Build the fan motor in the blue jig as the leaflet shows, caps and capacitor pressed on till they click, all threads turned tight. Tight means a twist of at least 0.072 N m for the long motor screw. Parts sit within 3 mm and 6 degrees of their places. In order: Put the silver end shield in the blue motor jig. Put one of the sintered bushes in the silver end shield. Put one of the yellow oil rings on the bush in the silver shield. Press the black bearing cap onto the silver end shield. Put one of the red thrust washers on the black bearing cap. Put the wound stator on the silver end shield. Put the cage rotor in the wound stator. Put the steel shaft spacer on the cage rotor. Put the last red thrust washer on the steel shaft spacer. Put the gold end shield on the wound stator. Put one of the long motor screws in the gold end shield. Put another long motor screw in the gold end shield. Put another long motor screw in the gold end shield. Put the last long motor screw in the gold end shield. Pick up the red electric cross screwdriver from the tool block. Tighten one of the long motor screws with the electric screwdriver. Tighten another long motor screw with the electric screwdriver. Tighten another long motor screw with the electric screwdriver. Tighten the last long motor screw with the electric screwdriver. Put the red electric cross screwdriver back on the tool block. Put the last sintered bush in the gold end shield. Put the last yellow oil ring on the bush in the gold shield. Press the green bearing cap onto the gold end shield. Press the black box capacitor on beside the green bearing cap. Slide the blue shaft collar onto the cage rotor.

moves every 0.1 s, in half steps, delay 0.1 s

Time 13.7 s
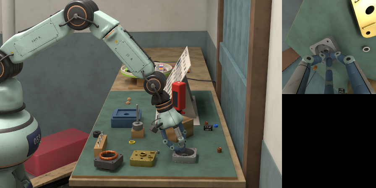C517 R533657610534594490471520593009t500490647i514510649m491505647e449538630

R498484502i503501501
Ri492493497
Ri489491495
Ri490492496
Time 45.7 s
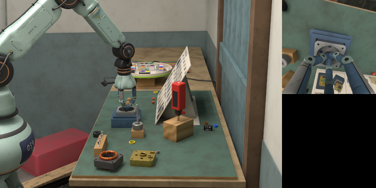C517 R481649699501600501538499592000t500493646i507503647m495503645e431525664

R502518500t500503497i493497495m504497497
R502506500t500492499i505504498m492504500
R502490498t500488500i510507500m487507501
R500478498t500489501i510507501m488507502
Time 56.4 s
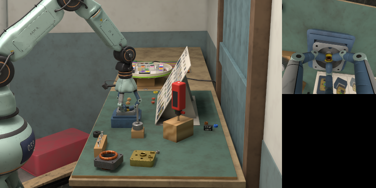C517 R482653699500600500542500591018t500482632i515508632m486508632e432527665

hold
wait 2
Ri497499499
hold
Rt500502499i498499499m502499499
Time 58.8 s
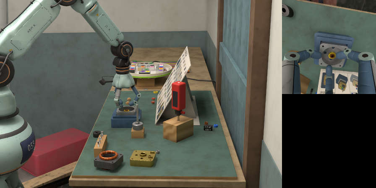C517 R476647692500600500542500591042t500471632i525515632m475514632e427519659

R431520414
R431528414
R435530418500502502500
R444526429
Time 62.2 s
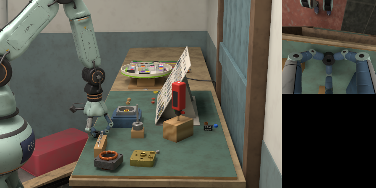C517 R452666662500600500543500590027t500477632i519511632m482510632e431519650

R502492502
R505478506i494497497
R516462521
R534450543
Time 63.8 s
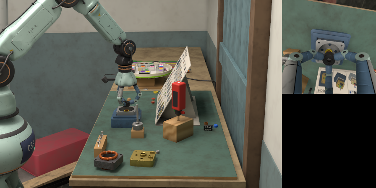C517 R481647699499600499543501590026t500478632i518511632m483509632e430524664

hold
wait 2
Rt500504497i495496497m505497497
hold
hold
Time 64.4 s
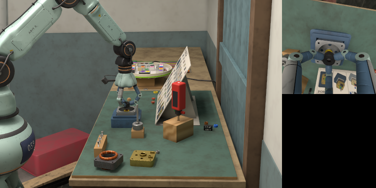C517 R481647699500600500543501590026t500478631i519511632m483509632e430524664

R500502500
R500506500
R500508500
R500508498
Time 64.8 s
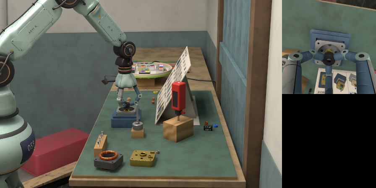C517 R481648699500600500543500590026t500478631i519511632m483509632e430525664

R500508498
R498508500
R500508500
R500508500
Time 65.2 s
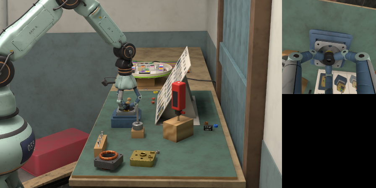C517 R481650699500600500543501590026t500478631i519511632m483509632e431526664

R500508500
R500508500
R500508500
R500508500
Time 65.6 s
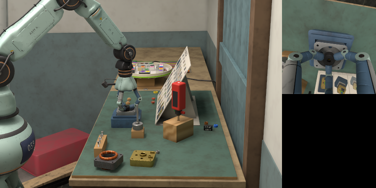C517 R481652699500600500543501590026t500478631i519511632m483509632e432526665

R500506500
hold
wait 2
Rt500502499i497498499m503499499
Rt500500501i499500500m501500500
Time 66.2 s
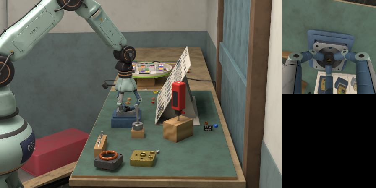C517 R481653699500600500543500590026t500478631i519511632m483509632e432527665

Rt500498500i502501500m498501500
Rt500498500
hold
hold
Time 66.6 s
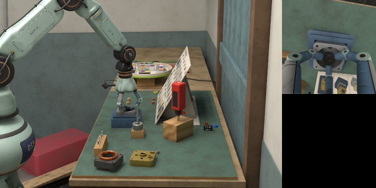C517 R481653699500600500543500590031t500476632i521512632m481510632e432527665

R500496500
R500488500m498502500
R500484500502500498500t500500501i501501501
R498484502m498502501
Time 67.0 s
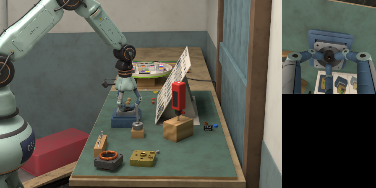C517 R481651699500600500543500590032t500475632i521512632m480511632e431526664

R498488502t500500501
hold
hold
hold
Rt500505500i496497500m505498500
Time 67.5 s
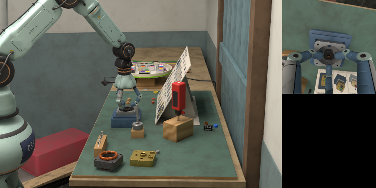C517 R481649699501600500543499590033t500475633i521512633m479512633e430525664

hold
Rt500505500i495497500m505497500
Rt500504500i495498500m504497500
Rt500503500i495498500m504497500
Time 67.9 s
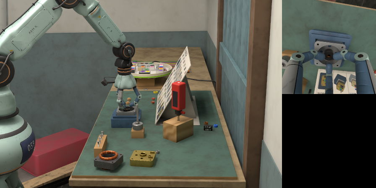C517 R481649699501600500543499590022t500481633i517509633m484510633e430525664

Rt500503500
Rt500500499i498499499m502499499
Rt500504497i494496496m506497496
R500504500t500501499i497498498m503498498
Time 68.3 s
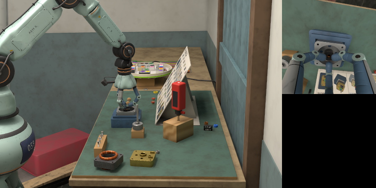C517 R481649699501600500543499590014t500483632i513507632m487507632e430525664

R500510500t500505498i494496496m507496496
R500514500t500498502i502501502m498501502
R500514500t500500502
R500514500
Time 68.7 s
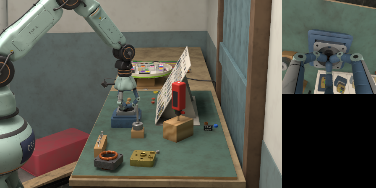C517 R481652699501600500543499590010t500485632i511506631m490506631e431526664

R500516500i502501501
R500520500t500499501i502501501m498501501
R500524500i503502502
R500526500t500496503i504502503m496502503
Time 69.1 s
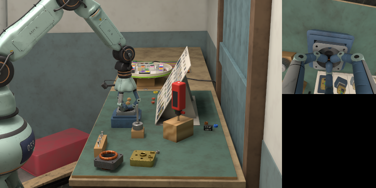C517 R481653699501600501543499590007t500488629i510506629m490506629e432527665

Rt500495505i505503505m495502505
Rt500495506i506503506m494503506
Rt500497504i502501503m498501503
Rt500500501i498498500m502498500
R500518500t500500501i499499500m501499500
R500508500t500497503i502501502m498501502
R500492500t500493504i507504504m493504504
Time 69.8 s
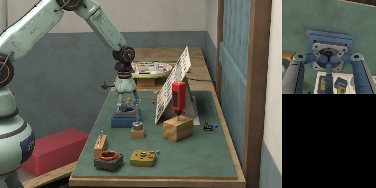C517 R481653699501600501543499590006t500488628i509505628m491505629e432527665

R500474500t500492504i509505504m492505504
R500466500t500493503m493504503
R498474500t500497501m496502501
R500486500t500499500
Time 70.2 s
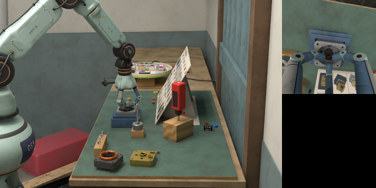C517 R481648699501600501543499590023t500480633i517510632m484510633e430524663

hold
hold
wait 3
B500501500
B500504500
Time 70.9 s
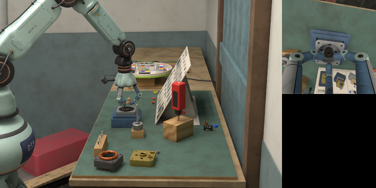C517 R481647699501600500543499590025t500480632i518510633m482510633e430523663

B500509500
B500515500
B501520500
B501524500
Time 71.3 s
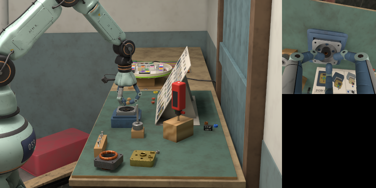C517 R482647704501600501543499590025t500480632i518510633m482510633e430523669

B501527500
B500530500
B500533500
B501535500
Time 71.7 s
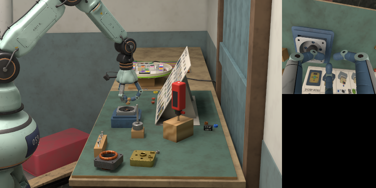C517 R483647716501600501543499590025t500480632i518510633m482510633e431523682

B501536500
B501537500
B501537500
B501536500
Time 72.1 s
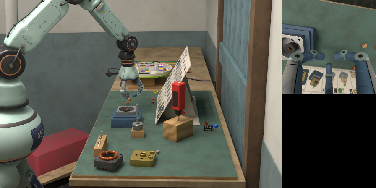C517 R484647732501600501543499590025t500480632i518510633m482510633e432523698

B501535499
B501533499
B500530500
B500527500
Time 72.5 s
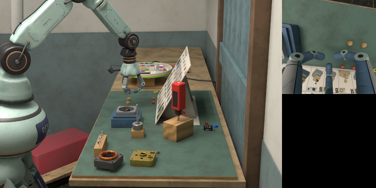C517 R485647747501600500543499590025t500480632i518510633m482510633e434523712

B500524500
R500500500 B501519500
B501514500
B500510500
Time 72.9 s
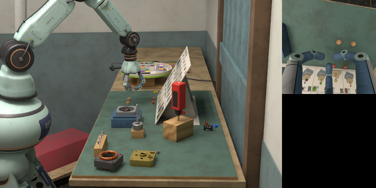C517 R486647757501600500543499590025t500480632i518510633m482510633e435523721

hold
hold
hold
hold
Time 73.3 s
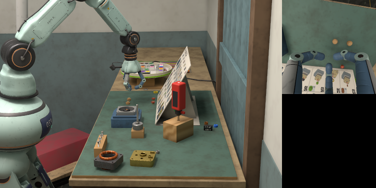C517 R486647758501600500543499590025t500480632i518510633m482510633e434523722

hold
hold
hold
R502500500500498500500t500499500i501500500m499500500
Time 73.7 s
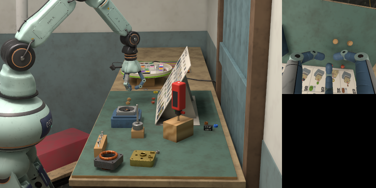C517 R486647758501600500543499590025t500480632i518510633m482510633e434523722

R509504507500490500500i501501500m499501500
R521508516500480500500
R530510525500470498500t500499500
R538514529500464498500i501500500m499500500
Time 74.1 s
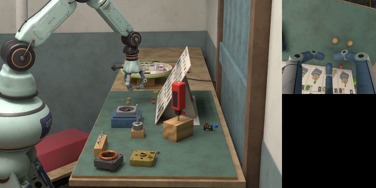C517 R489648760501600501534499594027t500479632i518511633m482511633e437527724

R540514529500462498500
R540514529500462498500
R538514529500462498500
R540514529500462498500
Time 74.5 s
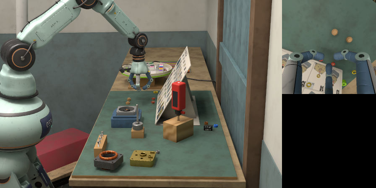C517 R498651767501600501505499600028t500478632i519511633m481511633e441535728

R540514529500462498500
R540514529500462498500
R540514529500462498500
R536512527500464498500
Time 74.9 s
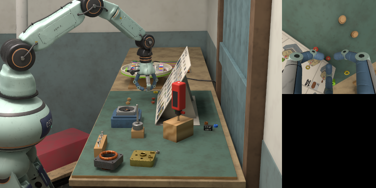C517 R506654773502600501477499597028t500478632i519511633m481511633e446545732

R528510520500472498500
R519506514500482498500
R509504507500490498500
R502502502
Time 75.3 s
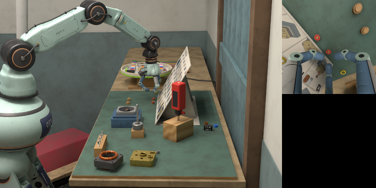C517 R512656778502600501459500591028t500478632i519511633m481511633e448551734

hold
hold
hold
R502510500502500500500
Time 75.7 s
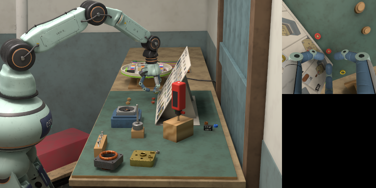C517 R512656778503600502458500591028t500478632i519511633m481511633e448550734

R502524500504500500500
R500538500504500500500
R500542500506500501500
R500536498
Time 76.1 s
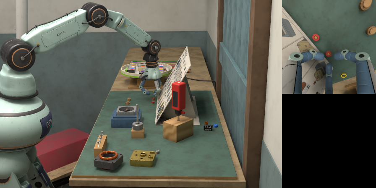C517 R512663778502600505458497591028t500478632i519511633m481511633e449554733

R502520498
R500508500
R500504502
hold
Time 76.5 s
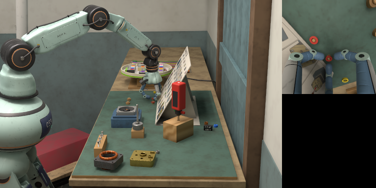C517 R512666778502600505458496591028t500478632i519511633m481511633e450556734

R500500500
Rt500505500i496498500m505498500
hold
Ri496498500m505498500
Rt500504500i495497500m505497500
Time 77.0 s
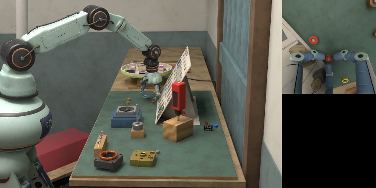C517 R512666778502600505458496591022t500482632i517510633m484510633e450556733

Rm504497500
Rt500503500i496497500m504497500
Rt500501500i495497500
Rt500500499i498499498m502499498
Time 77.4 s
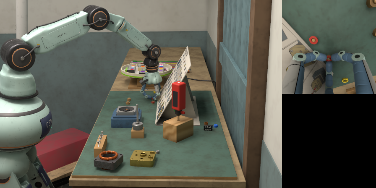C517 R512666778502600506458496591013t500485633i513507633m488507633e450556733

Rt500502498i496498496m505497496
Rt500503498i497499497
R500500500
R500486500m504497497
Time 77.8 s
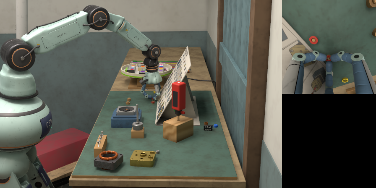C517 R512666778502600505458496591012t500484632i511507632m489507633e450556733

R498468496500502500500i497498498
R490456475500508500500
R480450450500516500500
R470454425498522502500
